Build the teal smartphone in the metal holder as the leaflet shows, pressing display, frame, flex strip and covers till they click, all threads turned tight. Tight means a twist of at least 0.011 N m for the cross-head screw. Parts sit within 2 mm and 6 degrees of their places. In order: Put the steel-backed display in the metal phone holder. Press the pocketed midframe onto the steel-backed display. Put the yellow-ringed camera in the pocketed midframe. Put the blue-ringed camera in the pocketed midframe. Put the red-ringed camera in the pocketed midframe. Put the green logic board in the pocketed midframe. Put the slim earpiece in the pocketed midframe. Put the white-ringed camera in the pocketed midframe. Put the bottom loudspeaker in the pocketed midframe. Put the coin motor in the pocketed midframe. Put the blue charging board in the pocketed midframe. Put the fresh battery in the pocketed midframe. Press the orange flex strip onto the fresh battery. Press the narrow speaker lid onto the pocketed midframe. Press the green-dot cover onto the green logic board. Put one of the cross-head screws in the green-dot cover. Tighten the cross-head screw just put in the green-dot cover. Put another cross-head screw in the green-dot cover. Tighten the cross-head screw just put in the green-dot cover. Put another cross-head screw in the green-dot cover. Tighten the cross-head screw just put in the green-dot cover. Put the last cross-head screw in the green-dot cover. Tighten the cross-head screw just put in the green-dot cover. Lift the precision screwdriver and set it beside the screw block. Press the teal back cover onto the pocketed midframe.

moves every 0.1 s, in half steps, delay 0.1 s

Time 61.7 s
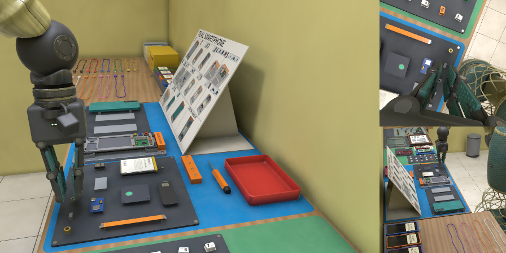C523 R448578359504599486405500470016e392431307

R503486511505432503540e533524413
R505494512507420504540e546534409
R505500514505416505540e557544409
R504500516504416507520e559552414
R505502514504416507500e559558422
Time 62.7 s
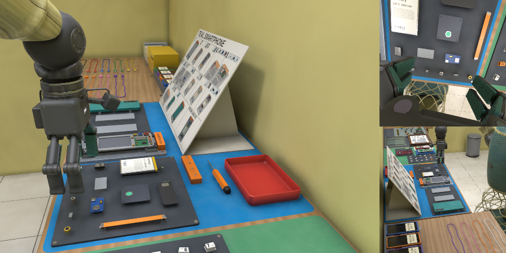C523 R450576365501600500517499402112e418454269

R498500501500498500500
hold
R499500498500506500460
R496502493501538498460
R494502490500574494460e453450537
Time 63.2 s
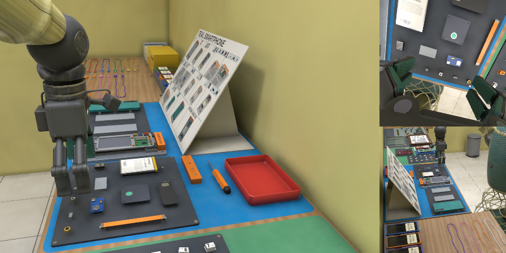C523 R450576365500600500523500403108e419455268

R494500490498590491460e442440555
R495500488498590491460e441438569
R495502488498590493460e442440582
R494502490496592493500e443446593
R496502491493592494500e445454599
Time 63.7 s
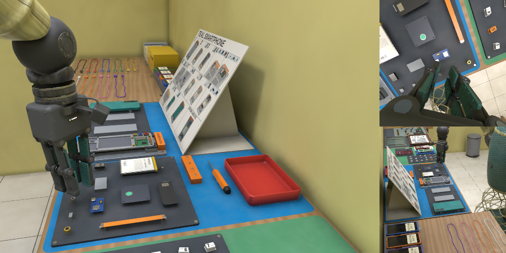C523 R449577362506600496448500415014e405440284

R497504489493588496500e452464597
R495510488495576497500e466476584
R495514488495558497500e479486565
R496510493496532499500e490494537
Re499498512
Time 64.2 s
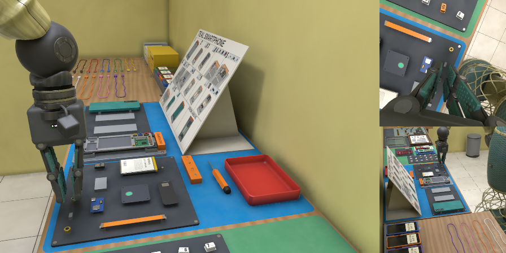C523 R448579359504599486404500473014e394432307

hold
R500500500
R499502502
R499512504
R498522508
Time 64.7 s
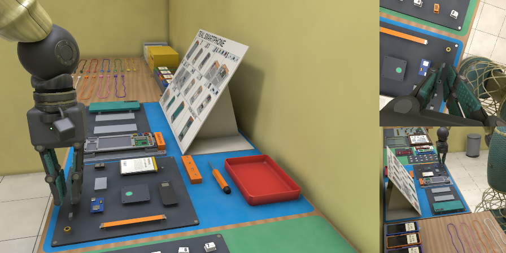C523 R448580358503599486403500478014e394431308

R498524508500498500500
R499518504
R500510500
hold
hold
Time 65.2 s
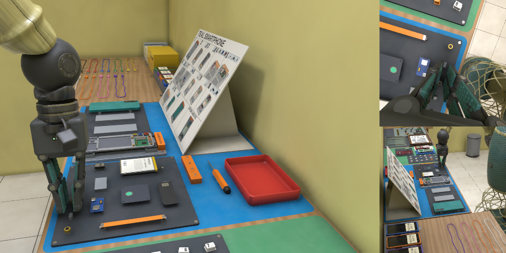C523 R447585359503599486403500477014e397433313

R500498500500500500493
hold
hold
hold
hold
R499500502500500500497
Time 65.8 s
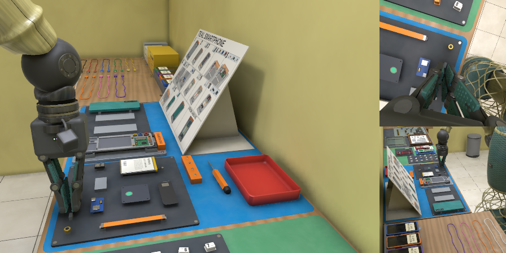C523 R447585359503599486403500477007e397433313

hold
hold
hold
R500490500
R499478502
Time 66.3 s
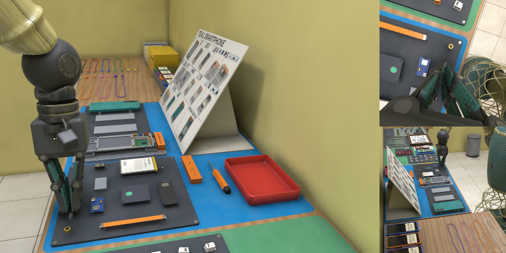C523 R447585360503599486403499477007e397433313

R507464514
R517458531e494498490
R533472564e519510522
R550490596e541522558
R558500612e552530578
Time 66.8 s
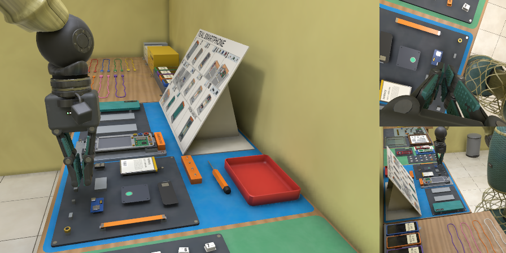C523 R453576370503599486403500477007e396432313

R557502614500498500500e552532580
R558500612e548536579
R558500612500498500500e546540576
R558502610e544544576
R554504603e540544570
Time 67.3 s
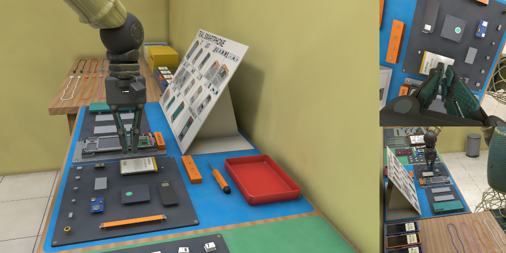C523 R468576401502599484403498476007e409442334

R543512581e533540558
R529520555e524532543
R514520526e514520524
R504514507e506508510
R500508500e501502502
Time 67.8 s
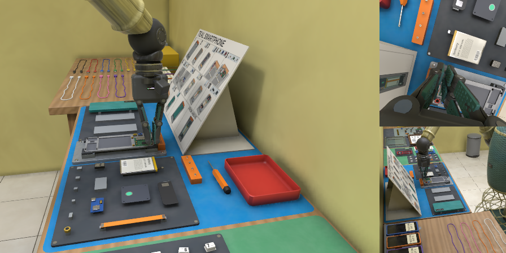C523 R477580417502599485403499476007e417451348

hold
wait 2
R498500499
hold
R500502500
R500504500
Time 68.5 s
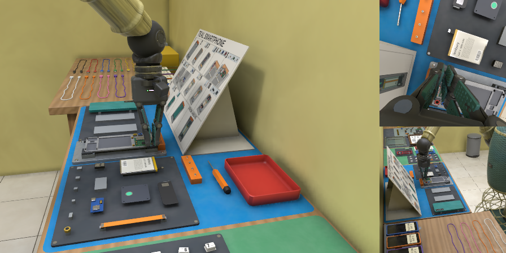C523 R477581417503599485403499476007e417452349

hold
R500504500
R500504500
hold
R500504500
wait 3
R498502501500498500500
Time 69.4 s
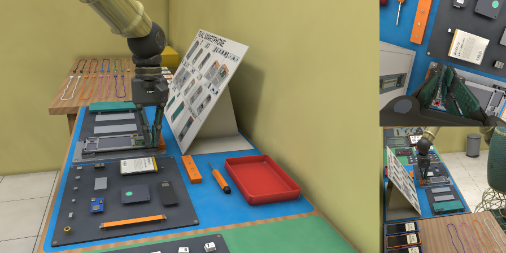C523 R477582416503599485403499476007e418452349

R498502499
hold
R500500500
hold
R502500501
hold
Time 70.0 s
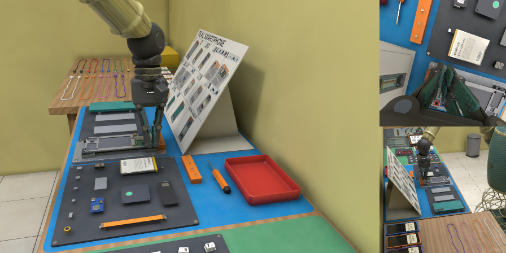C523 R477582416503599485403499475007e417452349

R501500502
R499500502
R499502502
hold
R500502500
hold
hold
R500502500500500500505
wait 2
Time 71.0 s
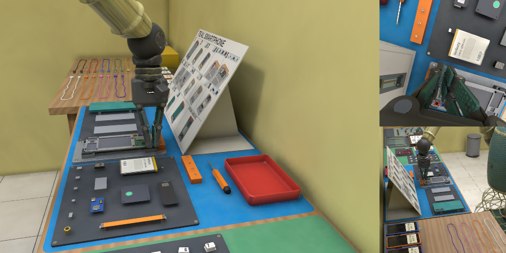C523 R477582416503599485403499475008e418452349

hold
R498498499
R498490499
R490480489498500499516
R474474473e478474472
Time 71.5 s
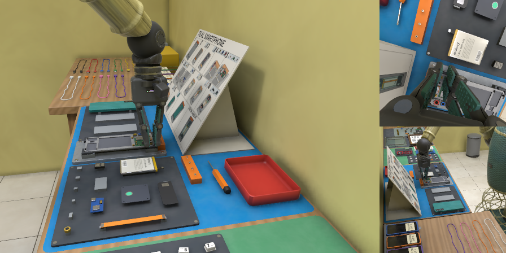C523 R476581416503599485403499475012e417452348

R453480449e468462455
R433490423502502499500e455452443
R422496410e448450439
R420498411e448456439
R433504425e457468452
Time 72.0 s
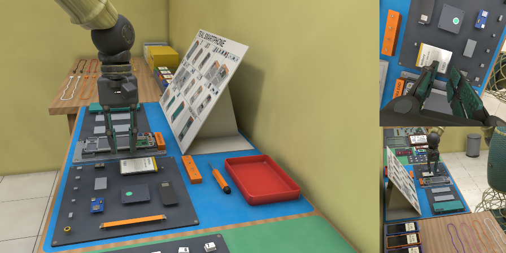C523 R461577398504599486403501476028e407441336

R452512446e473482470
R473512470
R490508489
hold
R500500500
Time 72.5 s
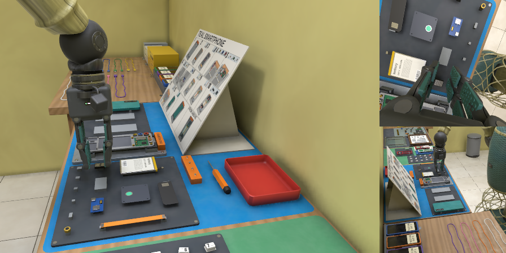C523 R452580388504599486403500475028e400436329

hold
R499506502
R498516506
R498524508
R498522506
R499516502
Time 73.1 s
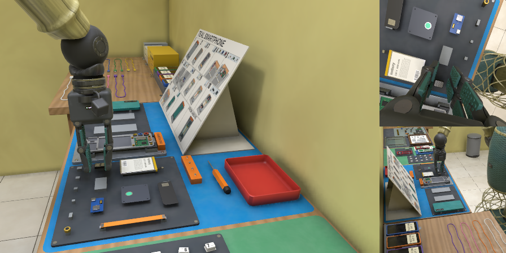C523 R451583389504599486403500476028e401437332

hold
hold
R500498500498500499490
hold
hold
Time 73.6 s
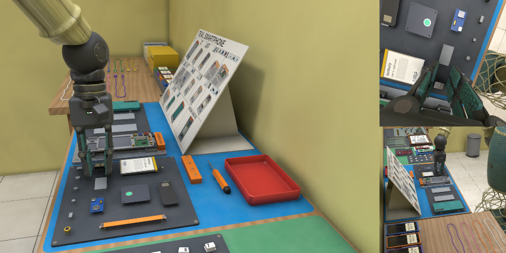C523 R451585389504599485403500476028e402438333

hold
hold
R500500500500500500496
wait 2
R499490502
R499478504e496494483
R493466511
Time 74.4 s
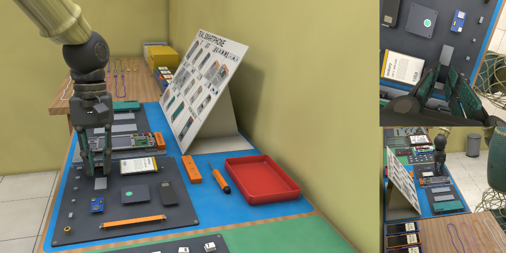C523 R451584389504599485403500476021e401437333

R488460524502500501500
R475472558
R463488586502500501500e490504547
R458500599502500501500e494510556
R459502593504500501500
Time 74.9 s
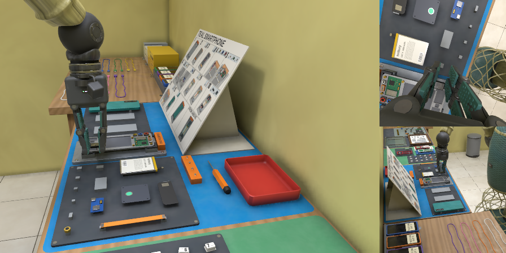C523 R446577400504599486403500476021e397436336

R467510572
R477518548
R490522524
R498516508
R500506500502500501500
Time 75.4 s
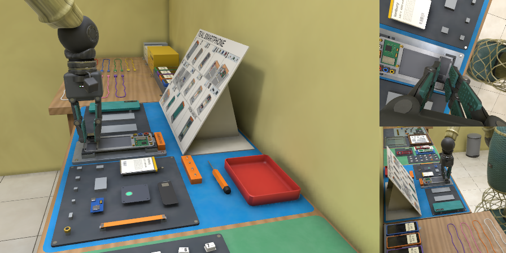C523 R439580417503599487403500476021e395439349

hold
hold
R500500500
hold
R502502499
R502502499498500501500
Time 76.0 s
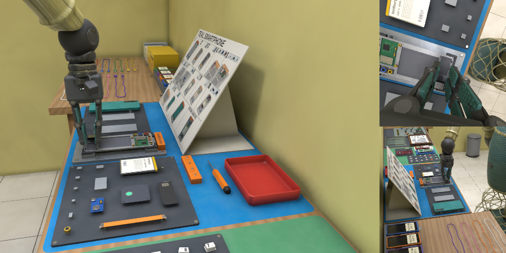C523 R439581417503599488403500476021e396439349

R502504499
R500504500
R500504500
R500504500
R500504500e509502496
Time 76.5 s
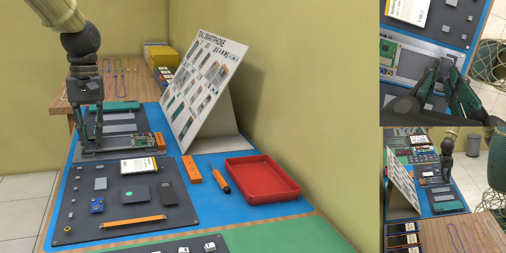C523 R439582417503599487403499476021e397440350

R500504500e507502496
Re502502501
hold
hold
hold
R499502498
